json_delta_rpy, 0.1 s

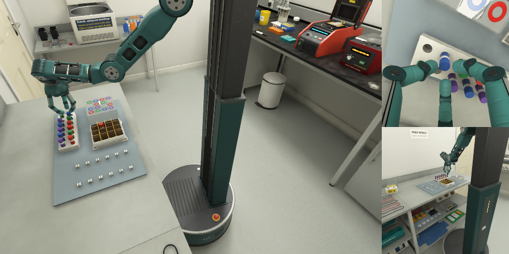R 590 -161 92, 0 0 -100, -10 100 0, 25, tips 0 -21 153, 18 10 153, -18 11 153. Base. Camera 238 793 705, -19 -73 -65, -97 25 0

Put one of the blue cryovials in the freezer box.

{"arm": {"position": {"x": -0.4, "y": -0.3, "z": -5.4}}}
